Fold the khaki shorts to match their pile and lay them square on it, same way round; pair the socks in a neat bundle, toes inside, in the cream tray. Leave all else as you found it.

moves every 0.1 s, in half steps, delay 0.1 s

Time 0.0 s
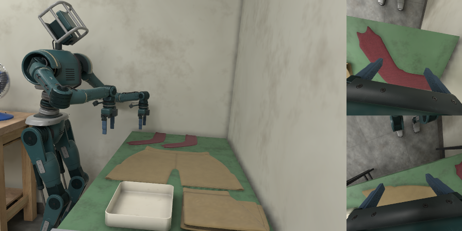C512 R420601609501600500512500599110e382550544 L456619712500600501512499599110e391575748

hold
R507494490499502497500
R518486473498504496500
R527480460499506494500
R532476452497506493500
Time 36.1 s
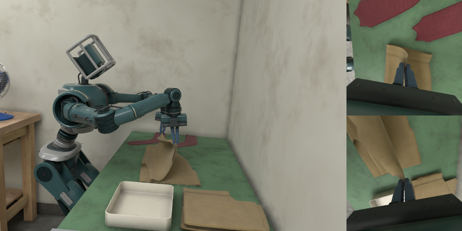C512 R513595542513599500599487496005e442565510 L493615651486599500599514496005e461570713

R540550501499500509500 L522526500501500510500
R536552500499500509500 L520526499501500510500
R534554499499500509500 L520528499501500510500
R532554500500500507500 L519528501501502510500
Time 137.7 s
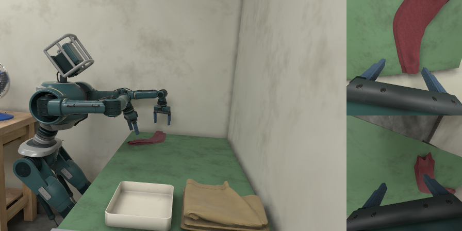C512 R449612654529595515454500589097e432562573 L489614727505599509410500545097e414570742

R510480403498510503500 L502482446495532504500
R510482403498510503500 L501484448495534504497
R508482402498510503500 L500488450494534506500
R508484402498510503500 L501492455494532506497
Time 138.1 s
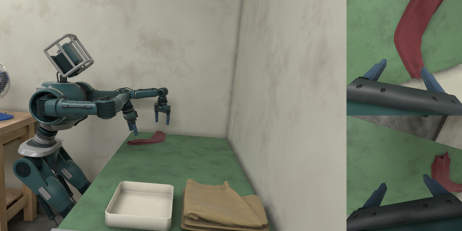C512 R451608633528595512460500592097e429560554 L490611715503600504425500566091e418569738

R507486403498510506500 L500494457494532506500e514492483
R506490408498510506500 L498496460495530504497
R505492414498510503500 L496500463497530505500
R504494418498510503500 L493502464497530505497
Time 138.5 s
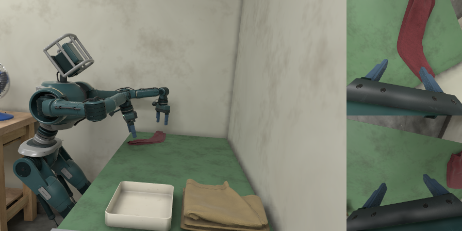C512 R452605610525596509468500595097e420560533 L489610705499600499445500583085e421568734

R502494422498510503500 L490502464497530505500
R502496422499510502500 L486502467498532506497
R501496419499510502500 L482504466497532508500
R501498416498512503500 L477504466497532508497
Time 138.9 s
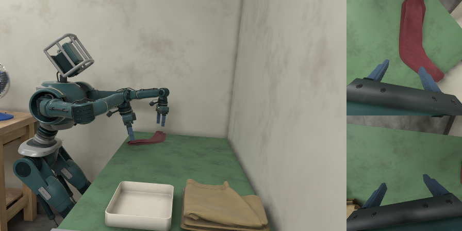C512 R453604593524597506476500597097e410561520 L486610698494600498466500594079e423569731

R501498416498514503500 L476506467498532506500
R501496416499514504500 L473506468498530506496
R501496416499514504500 L472506469498530506500
R501498416498514503500 L471504471498532506500
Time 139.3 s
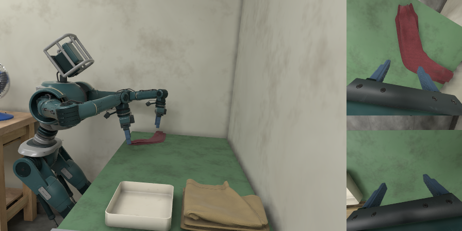C512 R453603577522597504484499599097e402561513 L481611691490599499486500599072e423570730

R500498418498514503500 L470506473500532507500e502498497
R499498422499512504500e454498472 L469506474501530506497e503494499
R501496426501512503500 L470506477501530506500e499488502
R501496431499512502500 L468506479500530507497e500490500
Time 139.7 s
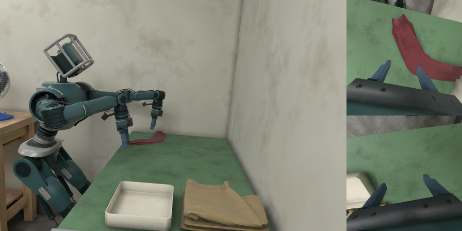C512 R452602557519598502495499600097e389562504 L474613685485599502513500599069e424569730

R500498435499510502500 L469508482500528507500e499490502
R500500442499508502500 L470508484501528506496e502488501
R500500447499508502500 L472506488502528504500
R498500456499506502500 L473508489501526506500
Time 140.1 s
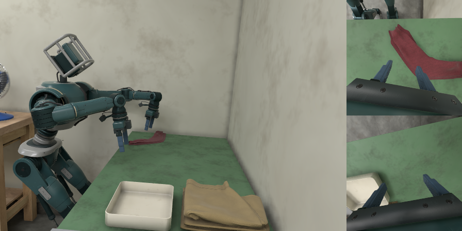C512 R452602546518598500502500600097e383563502 L468614682482598506532500595062e424567730

R499498466e489502498 L474508492501526506500e499490502
R501500474500502500500e489500495 L473510494502526504497e497484501
R500500478 L474508495502524504500e499494502
R498500482 L474510495502522504496e498500503
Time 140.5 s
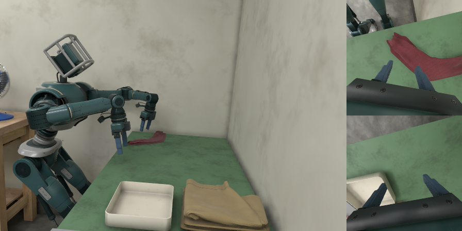C512 R452602538518598500504500600097e379563500 L461616680480597512552500585059e423565730

R499500483 L472512495502522504500
R501500484 L472512495502524504497
R500500486e496500499 L472514495502524504500e498490503
R499500487e494502498 L471514497502522504500e498484503
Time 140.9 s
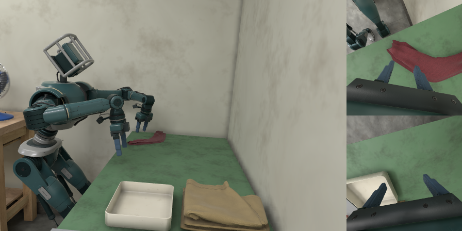C512 R452602535518598500504500600097e377563500 L456619679480597517565500576052e423566731

R499500487 L471512497503522502500e497494505
R499500490 L471514497503522502497e498502503
R500500493 L469516499502520504500e498504503
R499500494 L469516499501520503496
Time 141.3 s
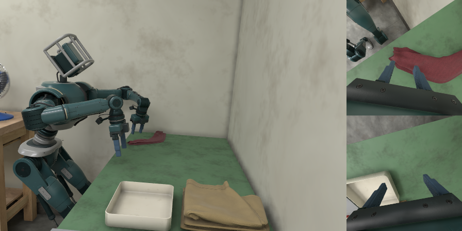C512 R452602532518598500504500600097e376563499 L449622679482596522577500564049e423564731

R501498496 L469516499502520501500
L476514501502514501500
L490506501502506501500
L497500501
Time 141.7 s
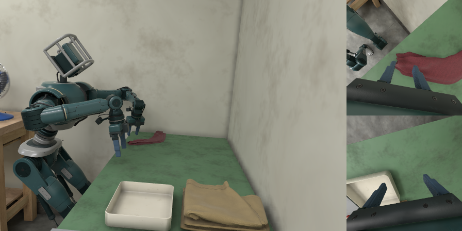C512 R452602531518598500504500600097e376564499 L444625679483595525584500554045e422566732

hold
hold
L503508502
L504518505498500499500
L504526508
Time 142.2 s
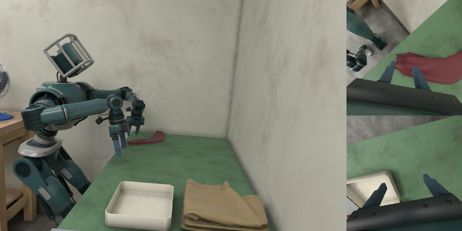C512 R452602531518598500504500600097e376564499 L444626679483595526584500554045e422566733

L506530509498500499500
L506532509498500499500
L506530509497500498500
L506528506
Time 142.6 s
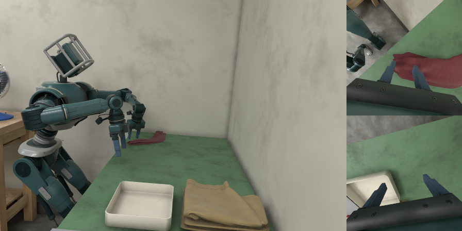C512 R452602531518598500504500600097e376564499 L445631681484596525584500554045e421569734

L506522506
L503512502
hold
hold
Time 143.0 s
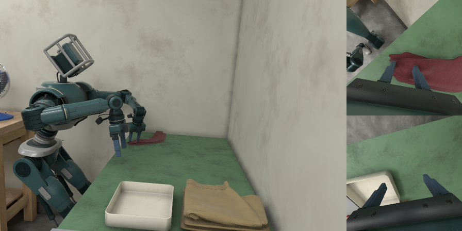C512 R452602531518598500504500600097e376564499 L446636682485596523584500554045e420571734

hold
L499500502
L499504502
L499506502
L499506502
L499506502
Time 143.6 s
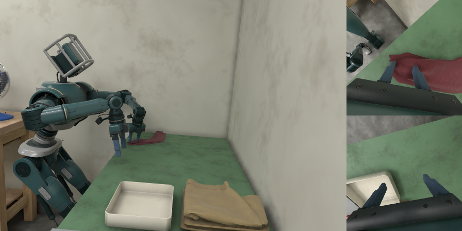C512 R452602531518598500504500600097e376564499 L446637682485596523584500554045e420571735

L499506502
L499506502
L499506502
L499506502500500500496
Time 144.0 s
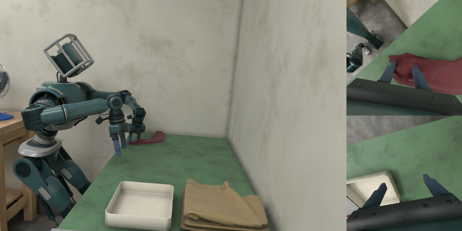C512 R452602531518598500504500600097e376564499 L446638682485596523584500554045e420572735

L499506502
L499506502500500500496
L497506501499500502497
hold
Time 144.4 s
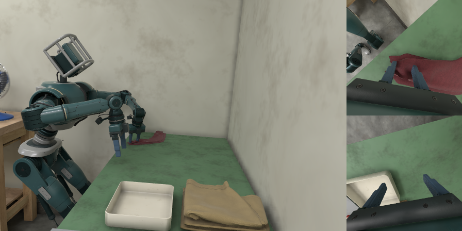C512 R452602531518598500504500600097e376564499 L446638682486596524584499554041e420572735

hold
L497506501499500502496
hold
L497506501499500502497
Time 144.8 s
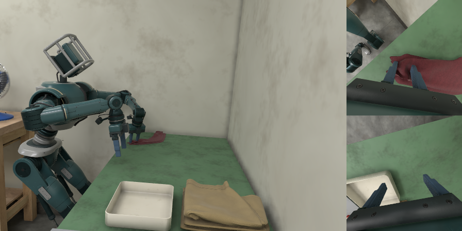C512 R452602531518598500504500600097e376564499 L446638682485596523584500554035e420572735

hold
hold
hold
L497506501502500501496
hold
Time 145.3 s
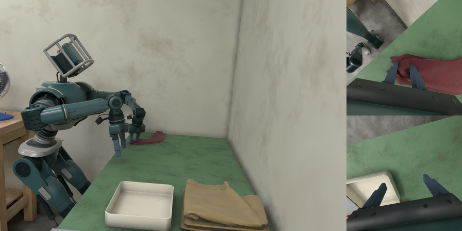C512 R452602531518598500504500600097e376564499 L446638682485596523584500554032e420572735

L498506499499500502497
hold
hold
hold
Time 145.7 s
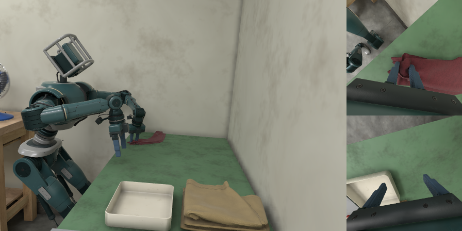C512 R452602531518598500504500600097e376564499 L446638682485596523584500554026e420572735

L499508502499500502496
L499506502
L498506499499500502497
hold
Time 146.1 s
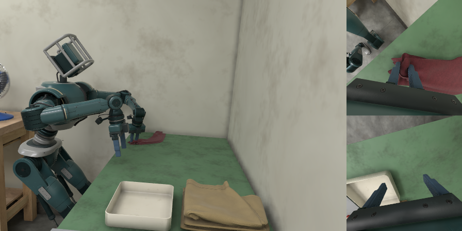C512 R452602531518598500504500600097e376564499 L446638682485596523584500554020e420572735

hold
hold
L498506499500500500496
hold
L497506501499500502496
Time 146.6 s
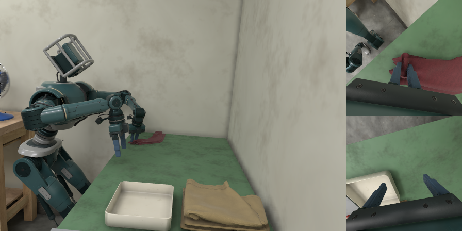C512 R452602531518598500504500600097e376564499 L446638682486596523584499554017e420572735

hold
hold
hold
L498506499502500501496
hold
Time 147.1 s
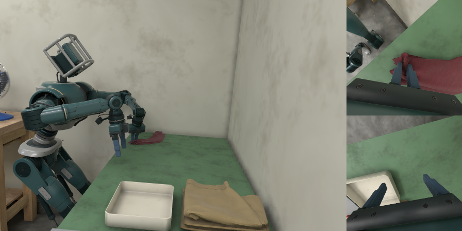C512 R452602531518598500504500600097e376564499 L446638682485596523584500554010e420572735

L498506499499500502497
hold
hold
hold
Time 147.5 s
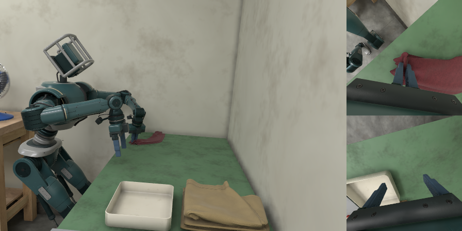C512 R452602531518598500504500600097e376564499 L446638682485596523584500554008e420572735

L499506502500500500497
L499506502500500500505
hold
hold
hold
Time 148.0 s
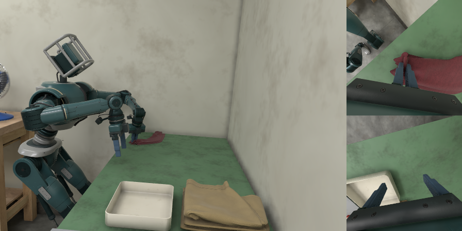C512 R452602531518598500504500600097e376564499 L446638682486596523584500554007e420572735

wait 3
L501502491499496502500
L503496481499492502500
L505490474499488502500
L506488473500488500500
L508492470498488499500
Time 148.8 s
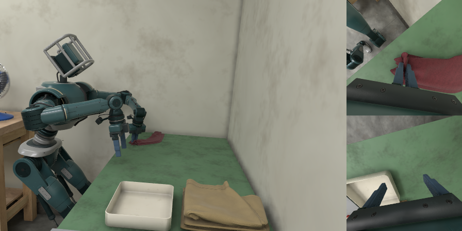C512 R452602531518598500504500600097e376564499 L446637679483596522581501559007e422572733

L511496466498488499500
L509498465498486499500
L510500463498484499500
L510502461498484499500
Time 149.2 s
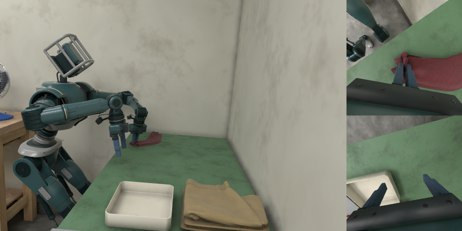C512 R452602531518598500504500600097e376564499 L449636671482597519574501567007e426573726

L511500459498486499500
L512500457498486499500
L513500456498484499500
L512500453498484499500
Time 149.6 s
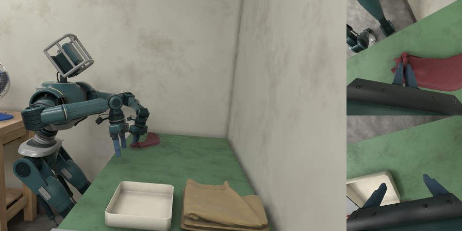C512 R452602531518598500504500600097e376564499 L451636662481597516566501575007e429574719

L512500453498484499500e516498462
L512500453499484497500
L512500453499486497500
L512500453498486499500
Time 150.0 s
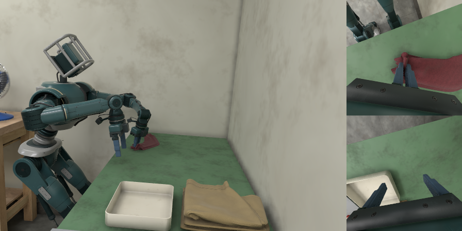C512 R452602531518598500504500600097e376564499 L454636651480597513556500583007e432574710

L512500453498486499500
L513500451498488499500
L513500451499488497500
L512500453499488497500
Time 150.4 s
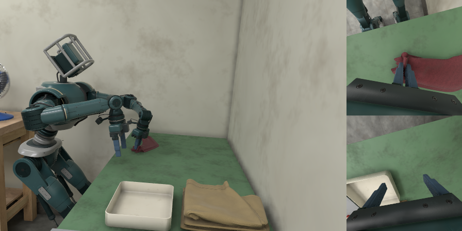C512 R452602531518598500504500600097e376564499 L456636642479597511549501587007e434575703

L513500456499490497500
L512500457498490499500
L511502459498490499500
L510502461499492497500e502492465
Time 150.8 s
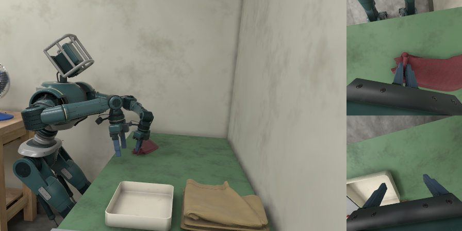C512 R452602531518598500504500600097e376564499 L459636632480598509542501591007e435576694

L510500463499492497500e502496461
L510498463498492499500e500498464
L508500467498494499500
L508500470499494497500
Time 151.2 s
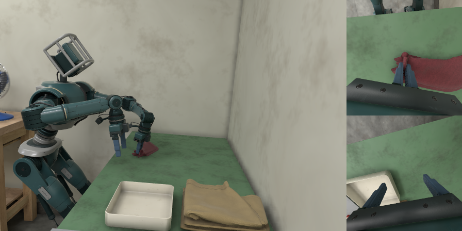C512 R452602531518598500504500600097e376563499 L461636624481598507536501593007e435575685

L509500472499494497500
R500500500 L508500474498496499500
L504500479500496500500
L503500488
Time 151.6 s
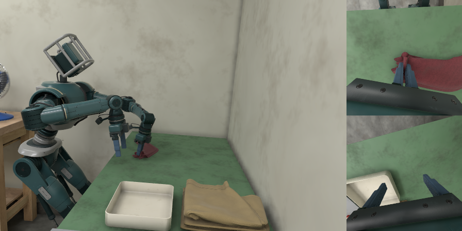C512 R452602531518598500504500600097e376563499 L463636617481598506532501595007e434575678

hold
hold
hold
hold
L501490503498500499500
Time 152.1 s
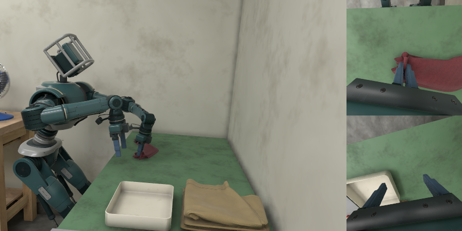C512 R452602531518598500504500600097e376563499 L463636616482598506532500595007e434575677

L502480504499502497500
L503476507
L501478506
L503482507499500497500
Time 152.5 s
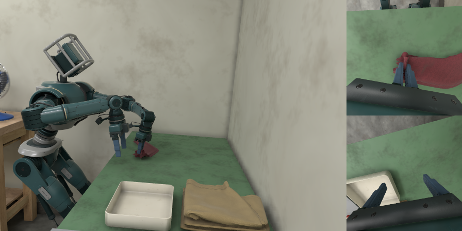C512 R452602531518598500504500600097e376563499 L463632617483598506533500595007e435573679

L503484509499502497500
L503486509
L503488509498500499500
L505490511497500498500
